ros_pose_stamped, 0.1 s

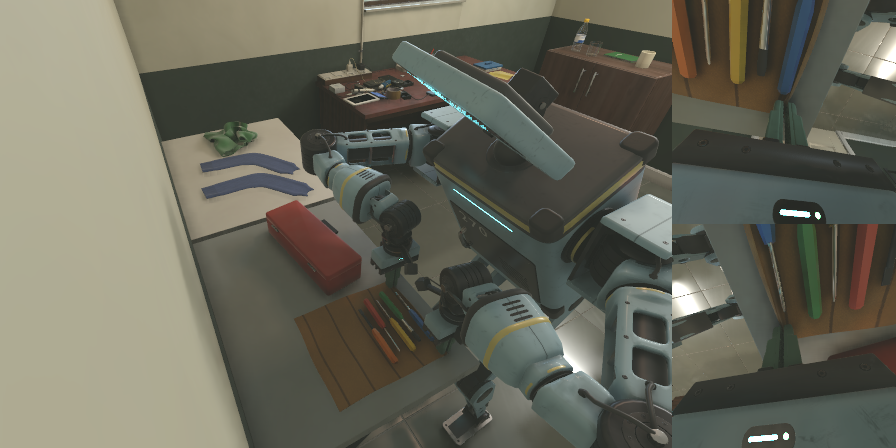R 325 -81 13, 0 0 -100, 100 1 0, 3. L 328 128 14, 0 0 -100, -100 0 0, 5. Base. Camera 730 408 719, -35 -69 -64, -89 46 -1
right_pose: {position: {x: 0.3245, y: -0.0809, z: 0.0133}, orientation: {x: 0.704, y: 0.710, z: -0.001, w: 0.002}}
right_gripper: {position: 0.0029}
left_pose: {position: {x: 0.3277, y: 0.1277, z: 0.0135}, orientation: {x: -0.707, y: 0.707, z: -0.002, w: 0.001}}
left_gripper: {position: 0.0051}
base: {forward: 0.0000, left: 0.0000, turn_left: 0.000}

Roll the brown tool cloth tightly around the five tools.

right_pose: {position: {x: 0.3281, y: -0.0815, z: 0.0128}, orientation: {x: 0.705, y: 0.709, z: -0.001, w: 0.002}}
right_gripper: {position: 0.0046}
left_pose: {position: {x: 0.3306, y: 0.1281, z: 0.0140}, orientation: {x: -0.707, y: 0.707, z: -0.003, w: 0.001}}
left_gripper: {position: 0.0001}
base: {forward: 0.0001, left: 0.0000, turn_left: 0.000}
